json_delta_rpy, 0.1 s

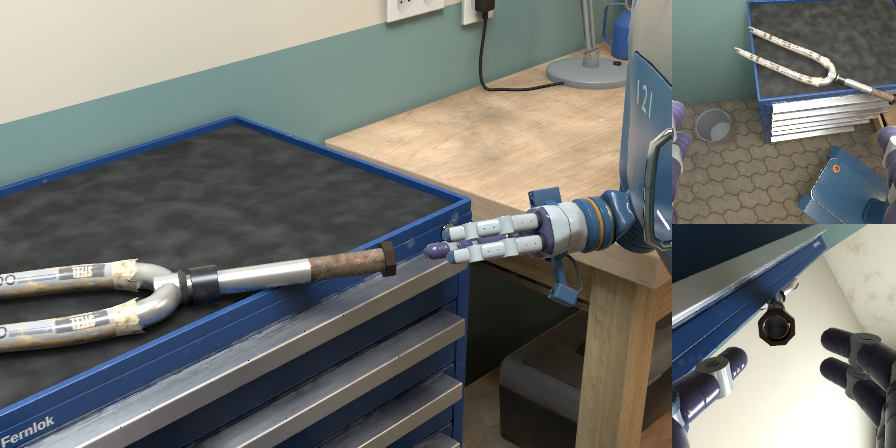R 305 -251 992, 96 28 -2, -23 83 51, 51, tips 0 -34 146, 12 33 146, -12 33 147. L 572 193 1415, 35 -58 -74, -83 -56 4, 126, tips 0 75 145, 12 -74 147, -12 -74 147. Camera 400 717 1474, 2 -91 -42, -100 -2 -2

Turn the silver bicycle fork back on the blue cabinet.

{"right": {"position": {"x": -4.3, "y": 1.4, "z": 0.2}, "rotation": {"roll": 0.0, "pitch": 0.2, "yaw": 1.0}}}
